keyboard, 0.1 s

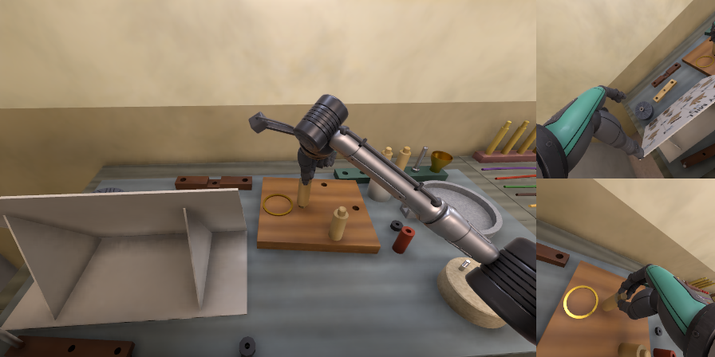R 92 340 439, 0 100 7, 29 -6 96, 7, tips 15 36 124, 24 58 125, 6 56 124, -11 43 56, -22 42 51. L -375 60 255, 0 100 0, -10 0 -99, 96, tips 15 12 123, 24 -105 124, 6 -106 125, -10 -40 66, -21 -39 60. Base. Head -4 29. Camera 475, 1 62 78, 100 -1 0

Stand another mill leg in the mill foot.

R> d1 f4 x7
